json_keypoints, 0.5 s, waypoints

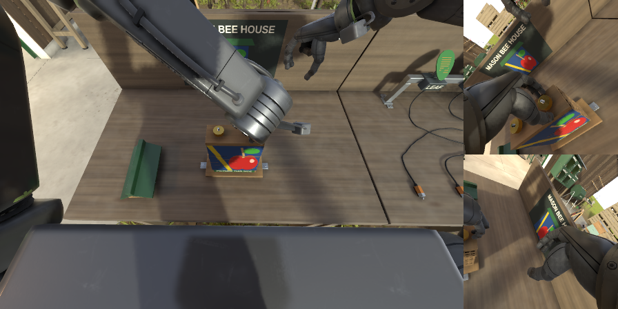R 481 -152 311, 0 0 -100, 77 64 0, 40, tips 13 13 104, 20 66 105, 5 66 105, -8 34 56, -18 33 50. L 375 -47 215, 0 0 -100, -100 1 0, 38, tips 13 -14 105, 20 -65 106, 6 -64 105, -9 -34 56, -18 -33 50. Base. Camera 118 -2 564, 48 1 -88, 1 -100 0
{"right": {"points": [481.1, -152.3, 431.1, 457.9, -171.8, 311.1, 504.3, -133.1, 311.1], "thumb": [13.1, 12.6, 104.2], "index": [19.8, 65.5, 105.2], "middle": [5.4, 65.6, 104.9], "ring": [-8.3, 33.6, 55.6], "little": [-17.8, 32.8, 49.9]}, "left": {"points": [374.5, -47.4, 335.3, 345.6, -46.7, 215.3, 403.5, -47.3, 215.3], "thumb": [12.6, -13.9, 104.8], "index": [19.7, -64.5, 105.6], "middle": [5.5, -64.4, 105.5], "ring": [-8.6, -34.1, 55.5], "little": [-17.6, -33.0, 50.0]}, "base": [0.0, 0.0, 0.000]}

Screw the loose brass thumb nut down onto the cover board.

{"right": {"points": [481.4, -152.0, 431.2, 457.5, -171.1, 311.2, 504.6, -131.9, 311.2], "thumb": [12.6, 12.1, 104.2], "index": [20.5, 66.0, 105.7], "middle": [5.3, 66.2, 105.0], "ring": [-8.3, 33.6, 55.8], "little": [-17.4, 33.1, 49.0]}, "left": {"points": [375.9, -48.8, 334.7, 356.3, -48.2, 214.7, 395.6, -48.5, 214.7], "thumb": [12.9, -26.0, 104.9], "index": [19.7, -56.0, 105.4], "middle": [5.5, -52.2, 105.5], "little": [-17.3, -33.1, 50.1]}, "base": [0.0, -0.2, 0.000]}
